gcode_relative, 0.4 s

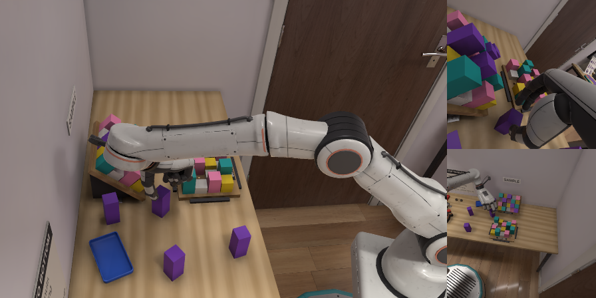R 729 -58 102, -2 -3 -100, -32 -95 4, 46, tips 21 33 176, 33 100 178, 9 100 178, -14 57 94, -30 56 84. Base. Camera 512 641 892, 8 -75 -66, -97 -20 12

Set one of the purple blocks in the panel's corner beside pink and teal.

G91 G1 X0.2 Y0.2 Z-14.3 A0.0 B0.0 C0.0 S36.4
M100 (thumb) -0.1 3.8 0.0
M100 (index) 0.0 -4.4 0.0
M100 (middle) 0.0 -5.9 0.0
